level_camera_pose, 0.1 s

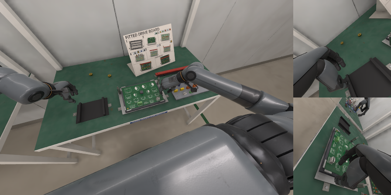R 121 510 389, -6 98 18, -100 -5 -4, 18, tips 17 23 123, 26 70 125, 6 44 75, -13 40 66. L -386 428 291, 0 100 1, 31 1 -95, 35, tips 17 -21 124, 26 -72 125, 6 -72 125, -13 -40 66. Base. Head -21 56. Camera 578, 0 83 56, 100 0 0
R530627347494598518400495496018t500500500i500500500m500500500r500500500 L403607323500600501531501405035t500500500i500500500m500500500r500500500 B500500500 E500500

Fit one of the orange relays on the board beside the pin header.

R541628352495598518400496494017 L403607323500600500531500405035t500499500i500501500m500501500
